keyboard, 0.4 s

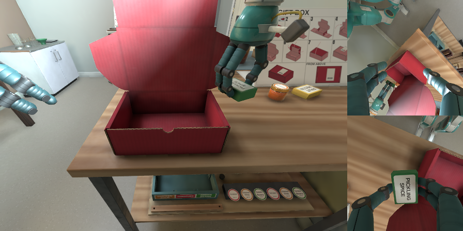R 150 140 301, 0 100 0, -91 0 -42, 45, tips 0 -31 146, 12 31 147, -12 31 147. L -217 113 197, 64 77 1, -52 42 74, 76, tips 0 47 146, 12 -46 146, -12 -47 146. Base. Head -4 37. Camera 257, 0 60 80, 100 0 0

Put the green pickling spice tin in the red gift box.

R> a88 f1 s18 e12 x15 L> x1
